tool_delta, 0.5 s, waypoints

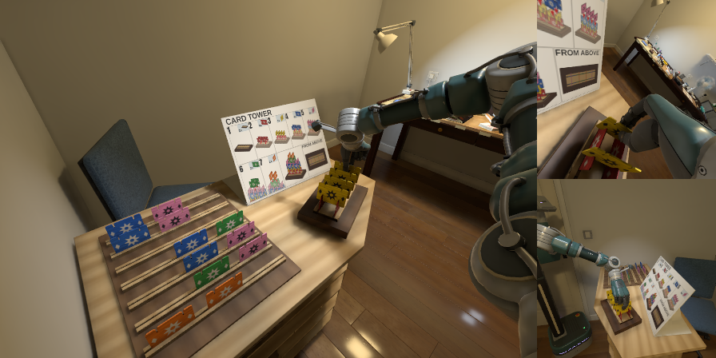R 276 424 705, 7 100 4, 54 -7 84, 0, tips 14 37 124, 23 52 126, 7 53 126, -10 43 56, -22 42 51. Base. Camera 544, 1 56 83, 100 -2 0

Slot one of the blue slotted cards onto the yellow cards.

R500502484500500500517t501493500i500510500m500510500r500498506l501498505 B500500500
